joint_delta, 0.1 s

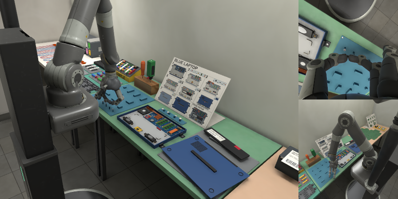R joints -27 29 6 133 -16 21 -81, 377 206 48, 0 -1 -100, -48 88 -1, 1, tips 0 -14 158, 30 107 170, 0 10 160, -30 106 171. Torso joints 785. Base. Camera -224 -868 737, 56 68 -47, 79 -61 5

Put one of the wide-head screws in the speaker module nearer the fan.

R607479538536442487352499t500505497i500496502m500493497r500495502
